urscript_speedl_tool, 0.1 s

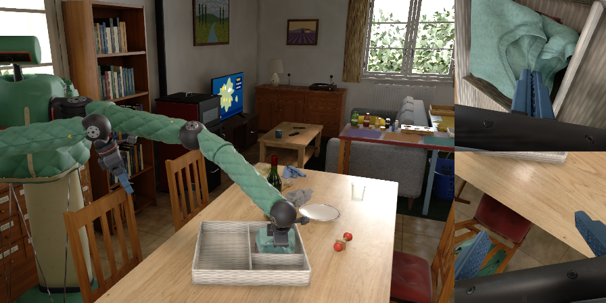R -327 467 1151, 36 93 13, 33 0 -94, 108. L 185 732 1230, 2 83 56, -3 56 -83, 2. Base. Camera 811, 0 30 95, 100 0 0

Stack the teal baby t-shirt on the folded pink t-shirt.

speedl(in_tool([0.000, 0.000, 0.000, 0.00, 0.00, 0.00]), a=5) # right
rq_move(5) # right
speedl(in_tool([-0.002, -0.022, -0.031, -0.05, 0.01, 0.01]), a=5) # left
rq_move(253) # left
set_base([0.000, 0.000, 0.00])
